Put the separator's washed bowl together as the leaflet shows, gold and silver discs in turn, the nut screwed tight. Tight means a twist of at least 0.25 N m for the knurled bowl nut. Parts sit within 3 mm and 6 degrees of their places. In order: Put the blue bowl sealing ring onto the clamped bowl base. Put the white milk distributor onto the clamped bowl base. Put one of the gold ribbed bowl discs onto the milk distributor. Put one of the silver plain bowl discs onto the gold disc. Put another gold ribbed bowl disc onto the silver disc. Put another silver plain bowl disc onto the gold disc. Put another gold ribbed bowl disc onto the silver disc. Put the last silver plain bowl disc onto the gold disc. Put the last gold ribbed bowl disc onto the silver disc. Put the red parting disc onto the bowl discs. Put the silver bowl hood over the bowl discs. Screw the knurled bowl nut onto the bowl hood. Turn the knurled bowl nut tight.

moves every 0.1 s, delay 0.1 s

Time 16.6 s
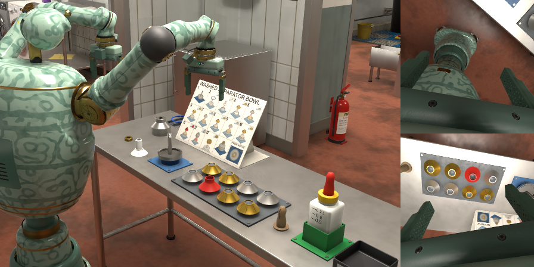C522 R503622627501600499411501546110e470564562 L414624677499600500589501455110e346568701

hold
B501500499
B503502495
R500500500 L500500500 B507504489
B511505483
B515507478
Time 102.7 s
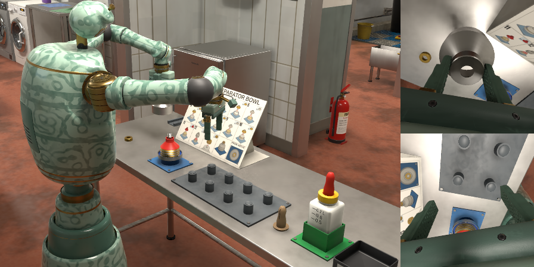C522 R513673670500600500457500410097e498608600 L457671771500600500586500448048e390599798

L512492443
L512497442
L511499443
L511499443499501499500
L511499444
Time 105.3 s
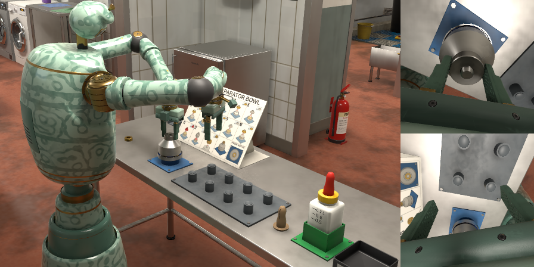C522 R513673670500600500457500410097e498608600 L468693708499600500585501447048e433603761

hold
hold
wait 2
L500489500
L499478502
L492468508
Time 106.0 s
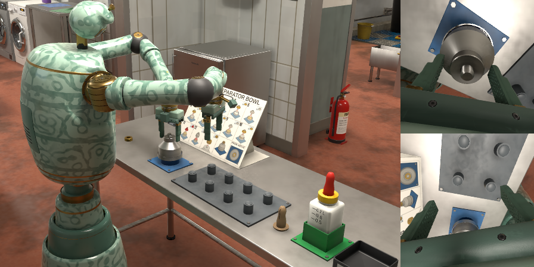C522 R513673670500600500457500410097e498608600 L468693708499600500585501447068e433604761

L485465516
R499499500 L476476527
L470491535500500500492e472492535
L467505539e470502538
L466513539
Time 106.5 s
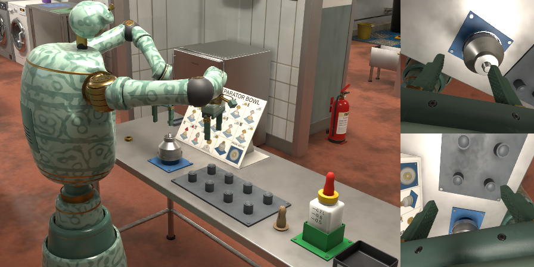C522 R513673670500600500457500410097e498608600 L459680719500600500585500447061e422593773

L467518537
L468521536
L468523536501500500500
L468522536
L468522536
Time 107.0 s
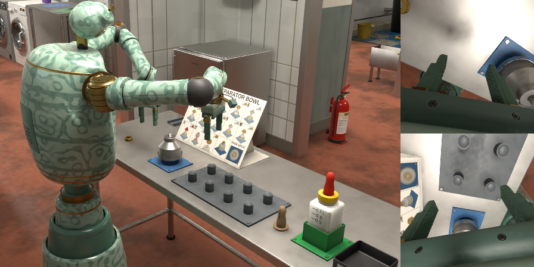C522 R513673670500600500457500410097e498608600 L441690739500600499585500447060e405599791

L468523536e454530525
L469522535e447538523
L469522536501499500500e442535518
L470520534e447526510
L473518529e456518504
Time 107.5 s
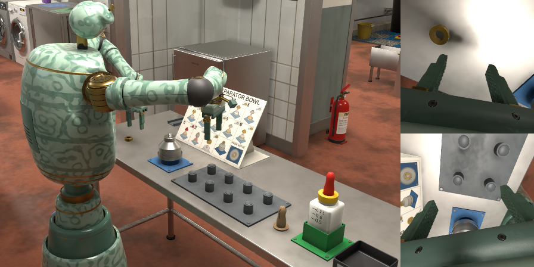C522 R513673670500600500457500410097e498608600 L425702758500600499585499448060e378615804

L480513521501500501500
L488508514
L494504507
hold
hold
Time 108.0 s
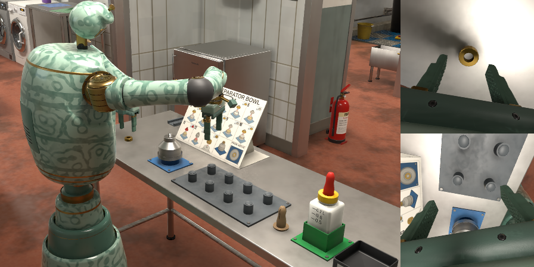C522 R513673670500600500457500410097e498608600 L416708768500600500585500448060e363620805

hold
hold
L501512497
L502524495
L502526497
L501520499
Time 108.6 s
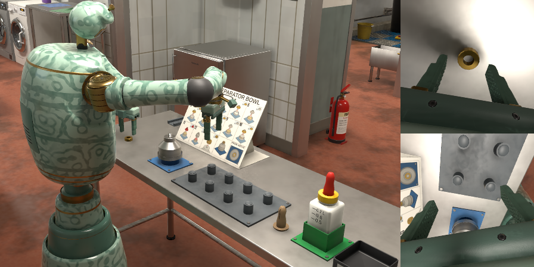C522 R512673670500600500457500410097e498608600 L416713767499600500585500448060e366623805

L499512500e500510499
L499505500e494508500
hold
hold
hold
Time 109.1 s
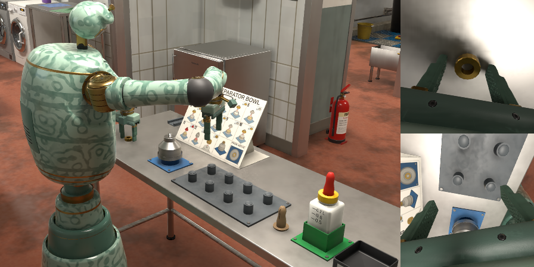C522 R512673670500600500457500410097e498608600 L416720767500600500585500448060e367627804

L500500500500500500460
L500500500500500500460
L500500499500500500460
L499499500500500500490
L500494499500500500490
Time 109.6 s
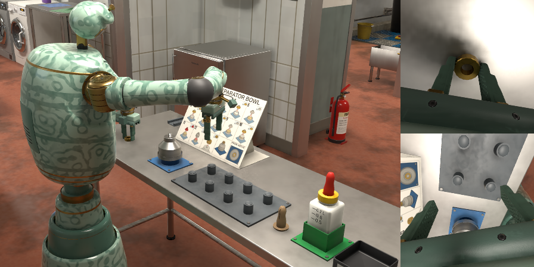C522 R512673670500600500457500410097e498608600 L416720767500600500585500448036e367627804

L502484497500500500490
L510474488
L520467477
L527466468500500500500
L531468464
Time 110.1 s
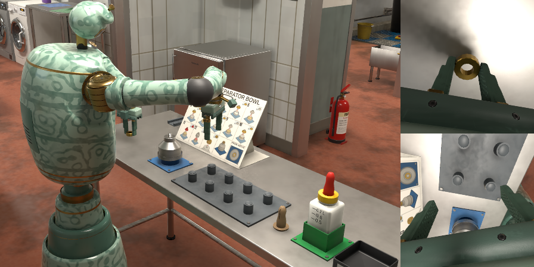C522 R512673670500600500457500410097e498608600 L420710762500600500585500448036e371623804

L532470463
L533471462
L532473462499500499500
L532473462
L533474462
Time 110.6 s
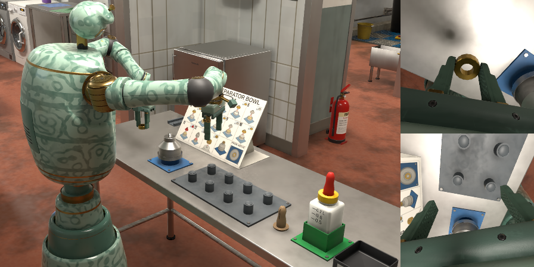C522 R513673670500600500457500410097e498608600 L437694742500600501585501448036e397615797

L533476461
L533478460
L534481460
L534487461
L533495463499500500500
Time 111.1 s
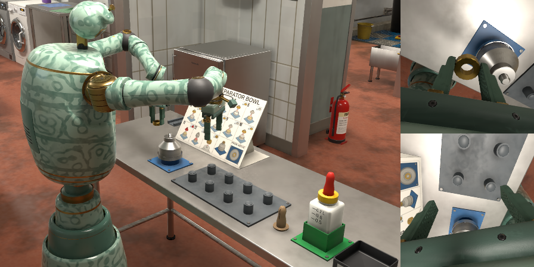C522 R513673670500600500457500410097e498608600 L456682721500600501585501448036e420606780

L526503470
L517508480
L509508490
hold
L500501501
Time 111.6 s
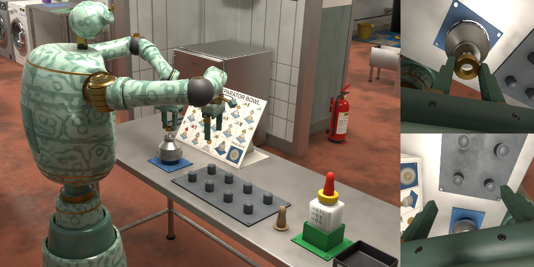C522 R513673670500600500457500410097e498608600 L468683707499600500585501448036e431607766

hold
hold
L499502500
L499508501501500500500
L499511502
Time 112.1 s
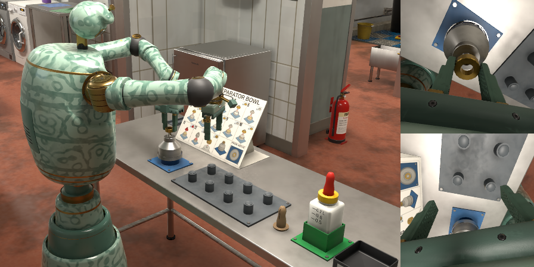C522 R513673670500600500457500410097e498608600 L468684708500600500585500448036e431608766

L500511501
L500508500500512500500
L499504500501534500500
L500501501501542500500
L500501501500532500500
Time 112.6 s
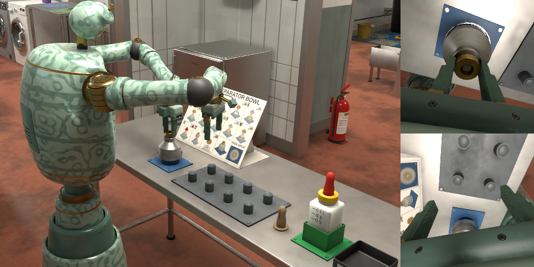C522 R513673670500600500457500410097e498608600 L468688708500600501565501424036e431613766

L499500501500522500500
L499500501501519500500
L499500501501519500500
L499500501500518500500
L499500501501518500500
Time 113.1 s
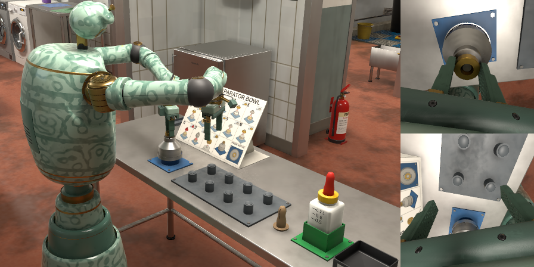C522 R513673670500600500457500410097e498608600 L468688708500600501529501404036e431616767

L499500502501519500500
L499500502501519500500
L499500502501518500500
L500500501501518500500
L500500501501518500500
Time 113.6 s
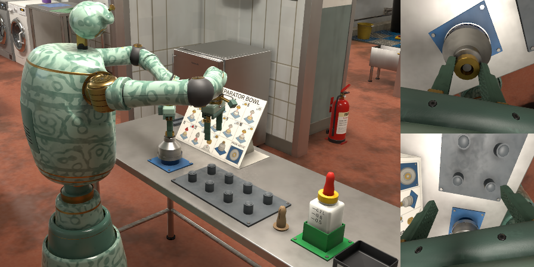C522 R513673670500600500457500410097e498608600 L468688707500600501496501400036e431619768

L499500502501526500500
L499500502501541500500
L499499502501543500500
L499499501500489500500
hold
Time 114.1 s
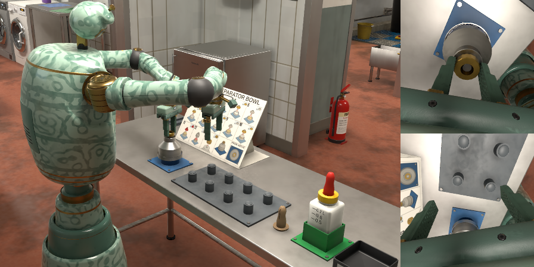C522 R513673670500600500457500410097e498608600 L468688707500600500446500416036e430624768

hold
hold
hold
L499500501500500500511
hold
hold
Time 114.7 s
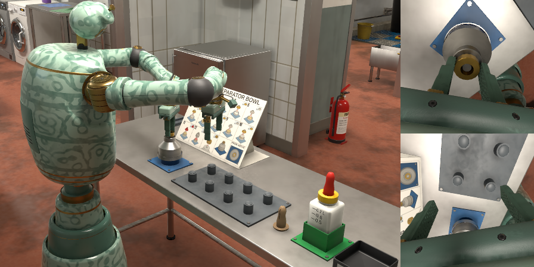C522 R513673670500600500457500410097e498608600 L468688707500600500467500406042e430621768

hold
L500499499500495500500
L499499499500478500500
L499499500500462500500
L499498500500454500500
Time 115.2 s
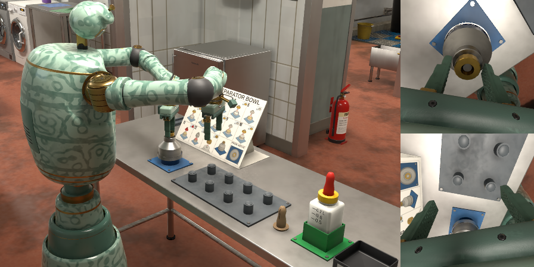C522 R513673670500600500457500410097e498608600 L468688708500600500480500402047e431620768

L499498500499453500500
L499499500499453500500
L499499500500453500500
L499499499500453500500
L499499500499458500482
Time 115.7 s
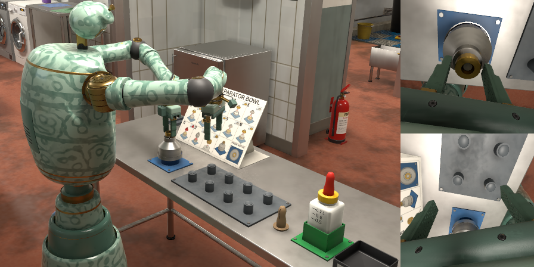C522 R513673670500600500457500410097e498608600 L468688708500600501562500422047e431611766

L499499500499475500500
hold
hold
L499499501500506500500
L499500501501525500500
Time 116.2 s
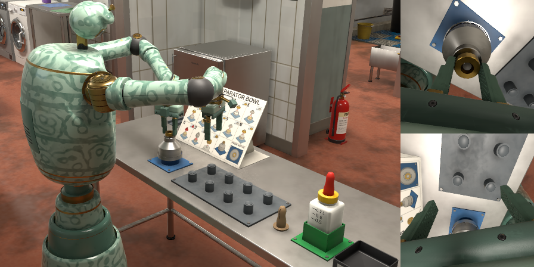C522 R513673670500600500457500410097e498608600 L468688708500600500588500453037e432607765

L499500501501545500500
L499500501501554500500
L499500501501555500500
L499499501501555500500
L499499501501555500500
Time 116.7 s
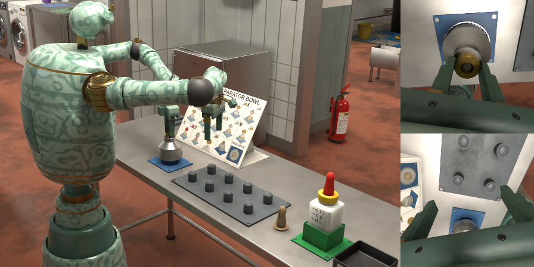C522 R513673670500600500457500410097e498608600 L468688708500600500531500405037e431614767

L499500502501555500500
L499500502501555500500
L499500502501555499490
L499500502501555499500
L498500502501555499500
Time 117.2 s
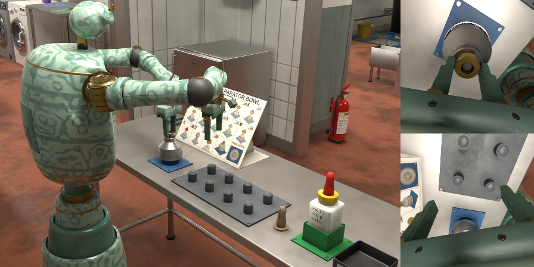C522 R513673670500600500457500410097e498608600 L468688707500600499435499424037e430622769

L498500502501555499500
L499499502501555499500
L499499502501554499500
L498499502501555499500
L498499502501555500500
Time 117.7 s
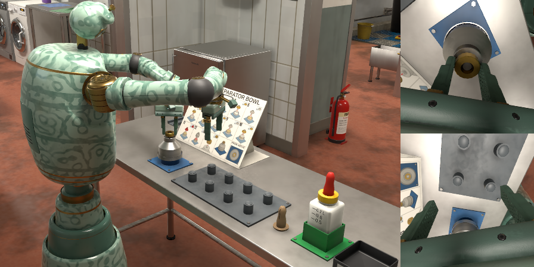C522 R513673670500600500457500410097e498608600 L468688707499600499401499517037e429630769

L499499502501555500500
L499499502501554500500
L498499503501555500500
L498499503501556500500
L499499503501555500500
